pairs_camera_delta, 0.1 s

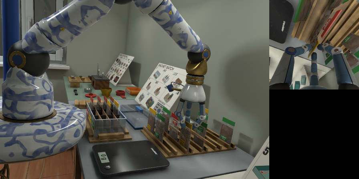R 193 124 734, -9 97 23, 94 0 35, 21, tips 0 -18 147, 16 9 146, -16 9 147. Base. Camera 367, 9 -97 -21

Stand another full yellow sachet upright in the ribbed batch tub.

position x=+0 y=+0 z=+0 grip=-9 thumb thumb_x=+0 thumb_y=+4 thumb_z=+0 index index_x=-4 index_y=-2 index_z=+0 middle middle_x=+4 middle_y=-2 middle_z=+0
